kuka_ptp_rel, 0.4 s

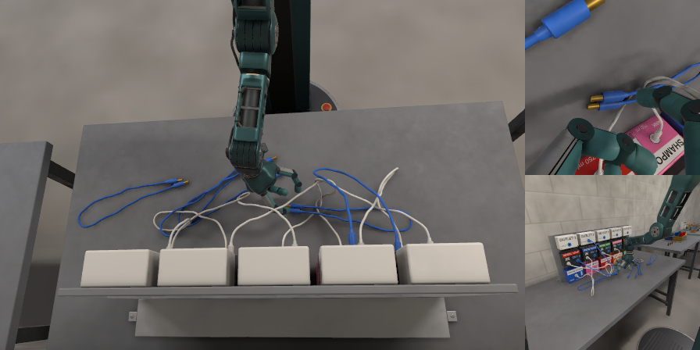R joints 9 15 62 -1 -78 -68, 493 22 806, 31 54 -78, 39 67 63, 51, tips 0 29 106, 31 18 152, -31 18 153. Torso joints 805. Base. Camera 769 67 1799, -33 -10 -94, 1 99 -11

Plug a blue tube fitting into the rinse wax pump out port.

PTP_REL {A1 -1.57, A2 6.40, A3 -15.00, A4 -0.64, A5 8.17, A6 -0.56}
GRIP(51.9)
